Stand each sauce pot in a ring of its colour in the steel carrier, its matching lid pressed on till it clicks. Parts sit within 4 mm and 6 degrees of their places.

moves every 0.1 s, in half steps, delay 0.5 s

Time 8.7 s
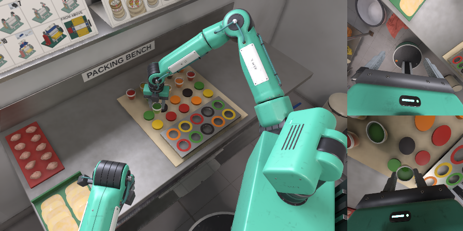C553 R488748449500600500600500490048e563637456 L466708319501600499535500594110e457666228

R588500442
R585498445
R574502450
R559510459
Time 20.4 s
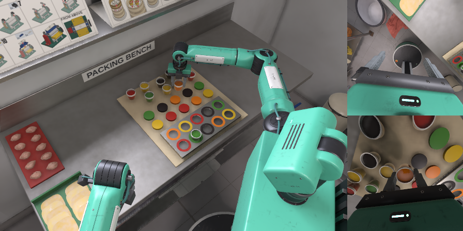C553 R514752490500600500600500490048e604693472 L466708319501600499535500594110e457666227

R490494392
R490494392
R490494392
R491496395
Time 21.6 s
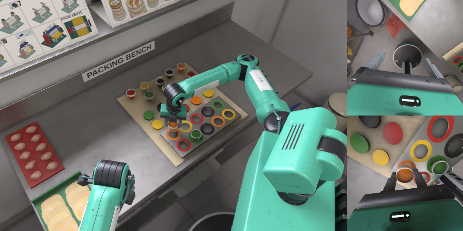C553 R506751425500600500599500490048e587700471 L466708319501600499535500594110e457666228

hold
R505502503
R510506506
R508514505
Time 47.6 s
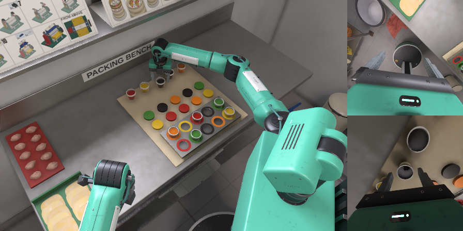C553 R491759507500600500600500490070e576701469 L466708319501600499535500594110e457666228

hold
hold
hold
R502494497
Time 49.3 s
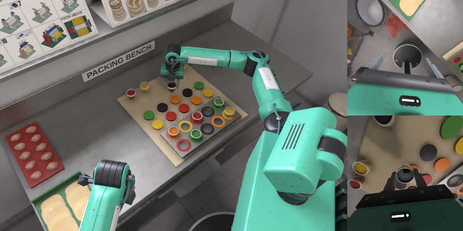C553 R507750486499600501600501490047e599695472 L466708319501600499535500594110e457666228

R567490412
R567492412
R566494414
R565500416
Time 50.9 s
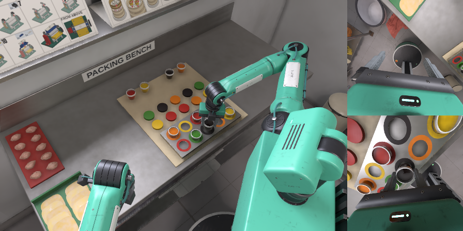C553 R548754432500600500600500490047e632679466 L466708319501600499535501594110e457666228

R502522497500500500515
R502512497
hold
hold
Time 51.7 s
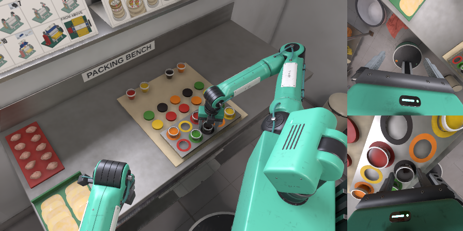C553 R548760432500600500600500490062e630681467 L466708319501600499535500594110e457666228

R485428512
R470428526501500498504
R446454544
R428486558
R419502565
R418504566e430532517
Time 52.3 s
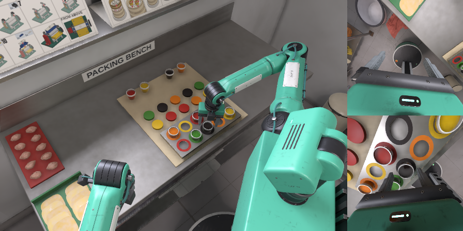C553 R547752432499600500600501490066e631680467 L466708319501600499535501594110e457666228

R418504566e432530514
R418502566
R419504565
R418502566
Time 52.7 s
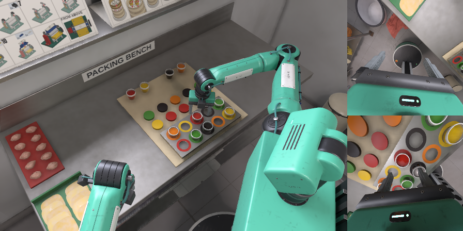C553 R534745443500600500600500490070e624684469 L466708319501600499535500594110e457666228

R418504566
R418504566
R418504566
R418504566
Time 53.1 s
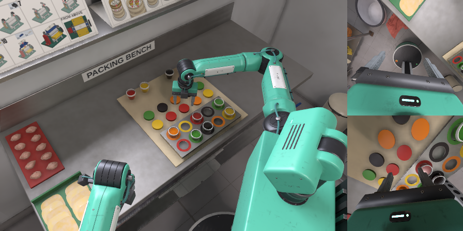C553 R517746458501600500600499490070e610691472 L466708319501600499535501594110e457666228

R418504566
R418504566
R420502563
R427504560
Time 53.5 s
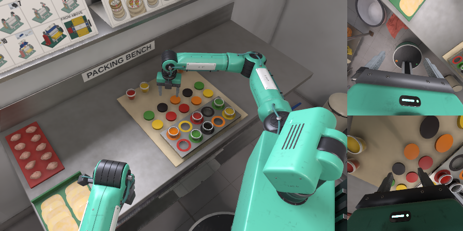C553 R499747473501600499600499490070e593697472 L466708319501600499535501594110e457666228

R438510549
R454516535
R476518520503500502500
R494518506
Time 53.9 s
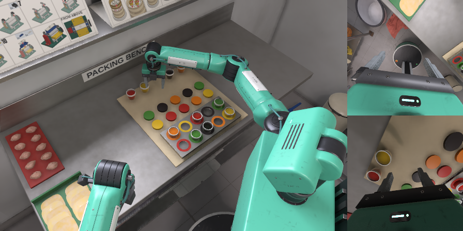C553 R482749488501600499599499490070e574700469 L466708319501600499535501594110e457666228

hold
R504502498
hold
R501498498
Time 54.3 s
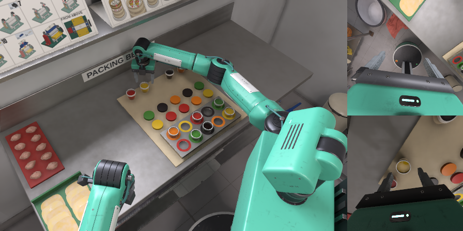C553 R470752497501600499599499490070e557699464 L466708319501600499535501594110e457666228

R501502498
R501520498
R501538498
R501538498
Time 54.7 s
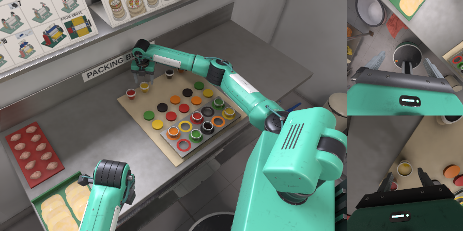C553 R470754498500600500600500490070e556700463 L466708319501600499535500594110e457666228

R501526498
R502512497
hold
hold
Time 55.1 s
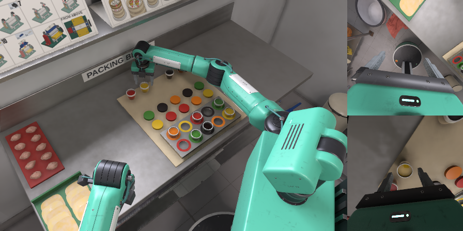C553 R470757498500600500599500490070e556701463 L466708319501600499535500594110e457666228

R501496498500500500471
hold
hold
hold
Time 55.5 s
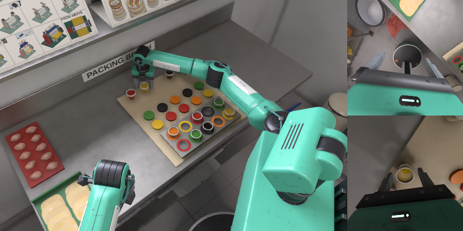C553 R470763498500600500600500490070e556704462 L466708319501600499535500594110e457666228

R503494495
R511482486500500500493
R524468473500500500504
R543464451
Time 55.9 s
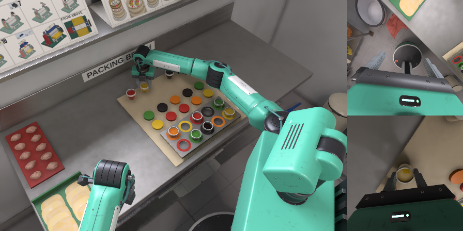C553 R470762498500600500600500490048e555704462 L466708319501600499535500594110e457666228

R561468430
R571478417
R574484412
R575488410
R575490410
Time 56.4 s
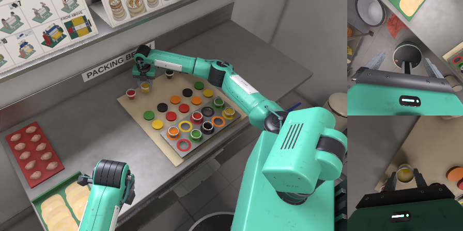C553 R472759496500600501600500490048e559703464 L465708319501600499535500594110e457666228

R575490410
R575490410
R577490409
R574490409e547480504
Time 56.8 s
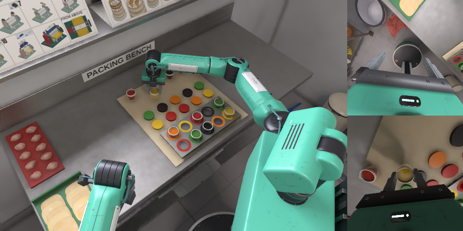C553 R485754479500600501600501490048e578702469 L466708319501600499535500594110e457666228

R572492413
R567494420
R557500432
R543506447
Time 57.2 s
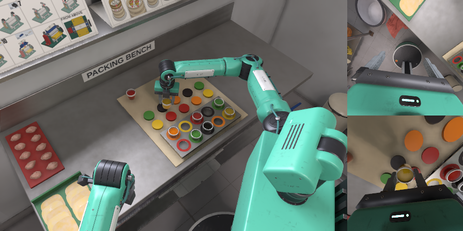C553 R501752460500600501600500490048e593700471 L466708319501600499535500594110e457666228

R525514468
R510518488
R502512497
hold
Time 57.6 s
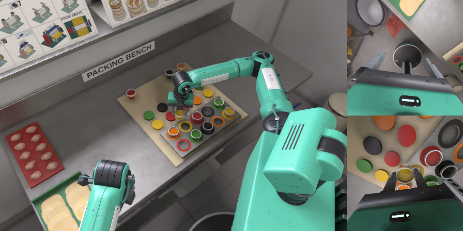C553 R516751442500600501600500490048e603696472 L466708319501600499535500594110e457666228

hold
hold
R500510500
R502522501
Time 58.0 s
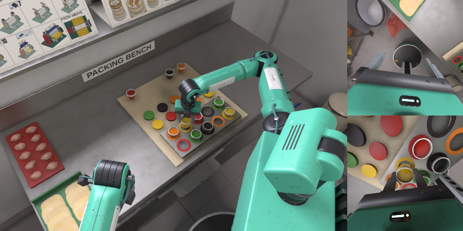C553 R522754435500600500600500490048e606696472 L466708319501600499535500594110e457666228

R503526499
R501520498500500500514
R499510497
hold
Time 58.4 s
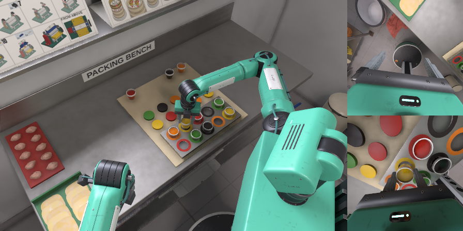C553 R521755435500600500600500490048e606696472 L466708319501600499535500594110e457666228

hold
hold
hold
R500470500
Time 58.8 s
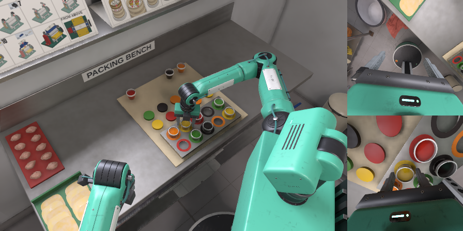C553 R521760435500600500600500490062e606697471 L466708319501600499535500594110e457666228

R496442502500500500504
R480426513
R461428528502500501504
R436456545
R419488557
R409504561e422518496
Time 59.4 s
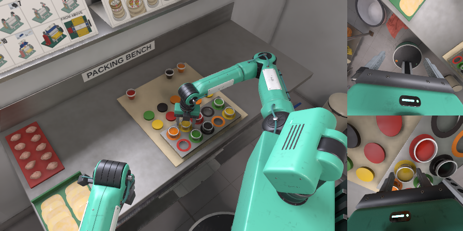C553 R521758435500600500600500490062e606697472 L466708319501600499535501594110e457666228

R408506563
R408504563
R410506564
R408506563
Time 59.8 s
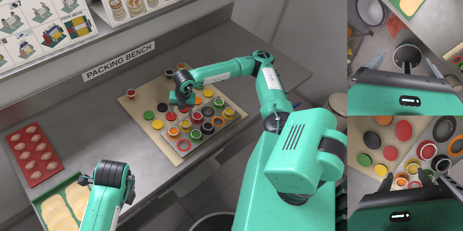C553 R513745442500600500600500490070e600696472 L466708319501600499535500594110e457666228

R408506563
R408506563
R409506565502500501500
R411504562
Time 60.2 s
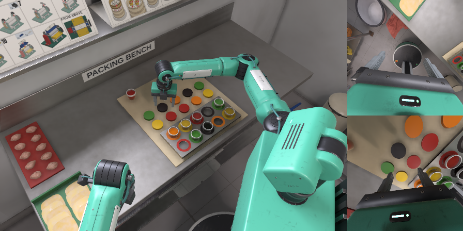C553 R494746456500600500600500490070e584700471 L466708319501600499535501594110e457666228

R417504556
R433510545
R450516535
R474520519
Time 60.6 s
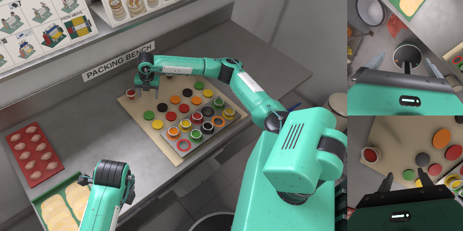C553 R474748470501600499600499490070e566702466 L466708319501600499535501594110e457666228

R493520507
hold
R503502499
hold
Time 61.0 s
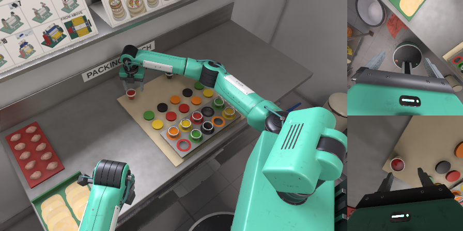C553 R457750482501600499600499490070e546699458 L465708319501600499535501594110e457666228

hold
R499520497
R499540497
R502542497
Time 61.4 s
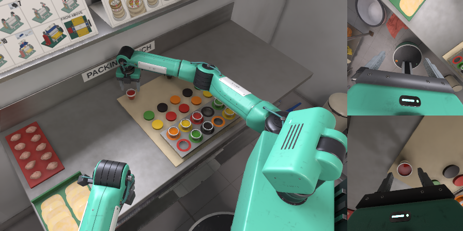C553 R453754485500600500600500490070e541700455 L466708319501600499535500594110e457666228

R501528498
R501512498
hold
hold
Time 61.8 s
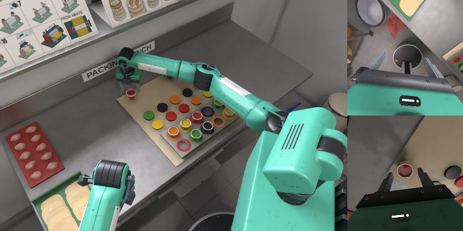C553 R453757485500600500600500490070e541700455 L466708319501600499535500594110e457666228

R504496498500500500471
hold
hold
hold
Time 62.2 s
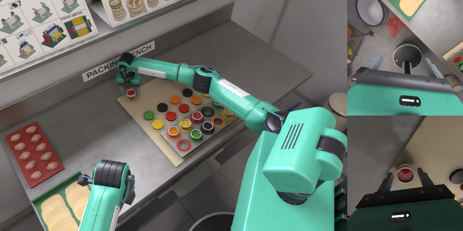C553 R453763485500600500600500490070e540703454 L466708319501600499535500594110e457666228

hold
hold
R506488494500500500504
R513468487
R526454469
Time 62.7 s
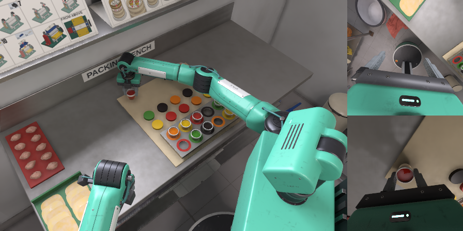C553 R453763485500600500600500490048e540703454 L466708319501600499535500594110e457666228

R548452447
R565460430
R575470419
R575480415
R576486413
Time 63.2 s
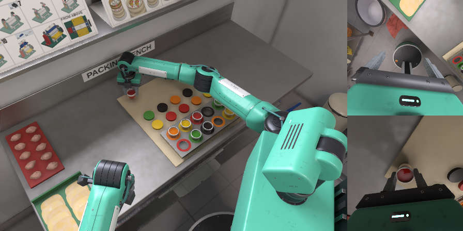C553 R454760484500600500600500490048e542703455 L465708319501600499535500594110e457666228

R577488412
R577490412
R578490414
R578488414
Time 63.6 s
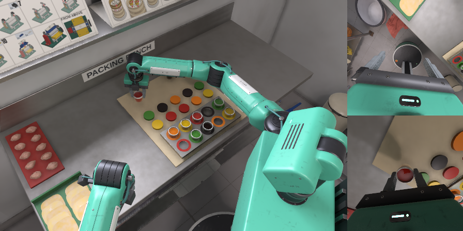C553 R466752470500600501600501490048e558703463 L466708319501600499535500594110e457666227

R577488412
R576488413
R577490412
R576490413
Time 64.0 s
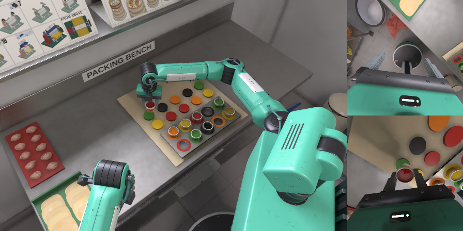C553 R481749452500600501600500490048e572703468 L466708319501600499535500594110e457666228

R575496415
R571506417
R560518431
R543532451
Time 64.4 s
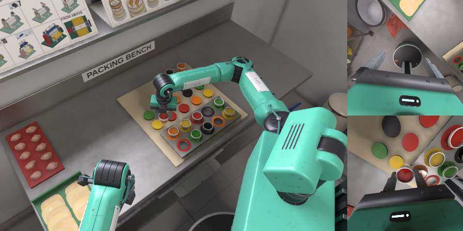C553 R497747434500600500600500490048e581702470 L466708319501600499535500594110e457666228

R524536470
R511530486
R503518495
R501508498
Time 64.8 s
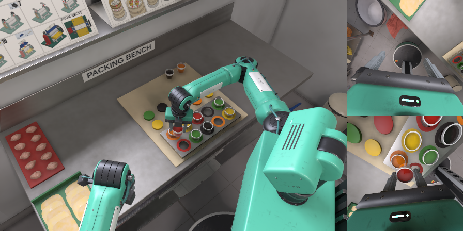C553 R513747416500600500600500490048e586703470 L466708319501600499535500594110e457666228

hold
hold
hold
R501508498
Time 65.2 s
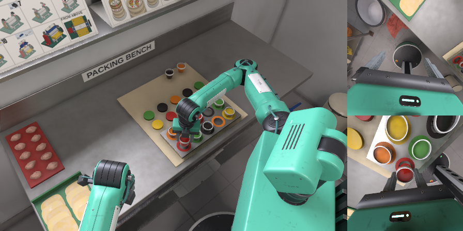C553 R519753409500600500600500490048e587706470 L466708319501600499535500594110e457666228

R500520500
R501524498
R501522498502500501514
R501512498
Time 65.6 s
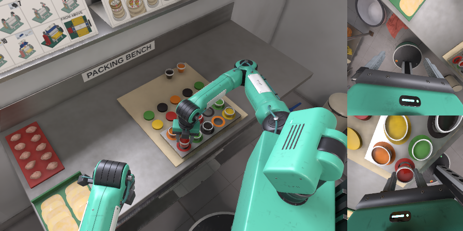C553 R519755409500600500600500490048e587707470 L466708319501600499535500594110e457666228

R501504498
hold
R501498498
hold
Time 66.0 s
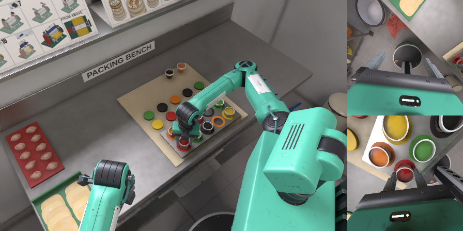C553 R519759409500600500600500490048e588708469 L466708319501600499535500594110e457666228

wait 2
R502472501
R499446509500500500504
R497436531
R495444556500500500504
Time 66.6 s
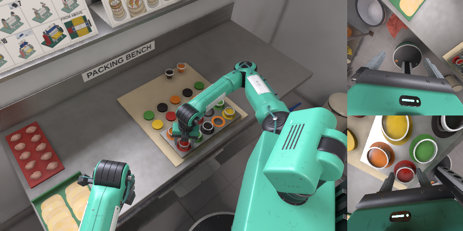C553 R519760409500600500600500490062e588709469 L466708319501600499535500594110e457666228

R492468580
R487490596e547468508
R485500602
R486500605
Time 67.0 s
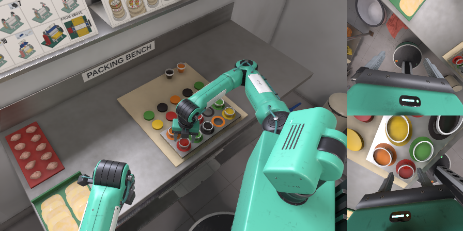C553 R518753410500600500600500490066e588706470 L466708319501600499535500594110e457666228

R486500605
R485500602500502500500
R485500602
R485500602
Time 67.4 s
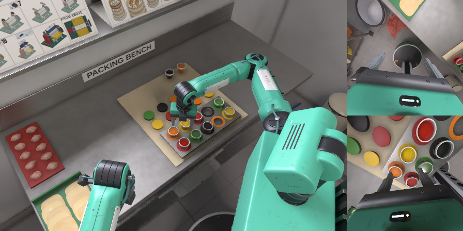C553 R516748429500600500600500490070e596699472 L466708319501600499535500594110e457666228

R487500603
R485498602
R485498602
R485498602
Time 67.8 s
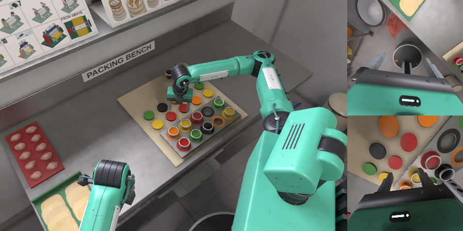C553 R513748452500600499599500490070e603696472 L466708319501600499535500594110e457666228

R484500601
R484500601
R484500604
R484498601
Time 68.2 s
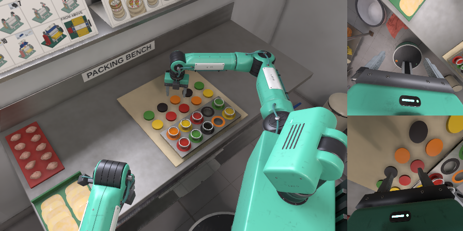C553 R510748475500600499599500490070e603695472 L466708319501600499535500594110e457666228

R484498596
R484498592
R486506574502498501500
R489512555
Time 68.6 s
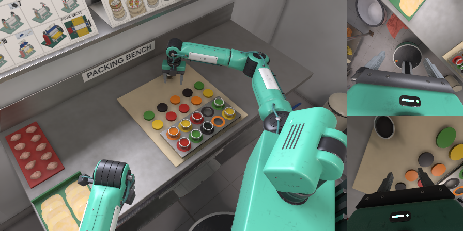C553 R507749498500600499599500489070e597697472 L466708319501600499535501594110e457666228

R493516529
R500516507
R500510496
R500502496
